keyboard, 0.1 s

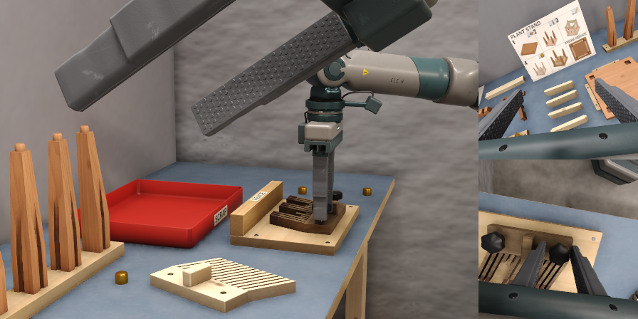R 152 339 1180, 0 100 0, -30 0 -95, 44. L -49 46 402, -80 55 25, 44 24 86, 128. Base. Camera 397, 0 20 98, 100 0 0

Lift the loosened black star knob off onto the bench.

R> e12
